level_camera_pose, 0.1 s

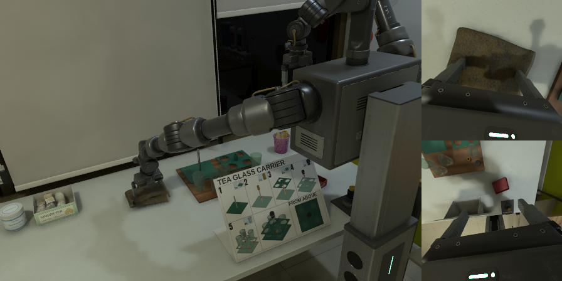R 319 423 1328, 0 100 0, 87 0 49, 110. L -352 869 1287, -22 91 35, 85 0 52, 110. Base. Camera 913, -3 44 90, 100 7 0
R580606582500600500587500549110 L412717572478591535585500552110 B500500500

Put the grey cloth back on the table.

L416707571478591536586500551100
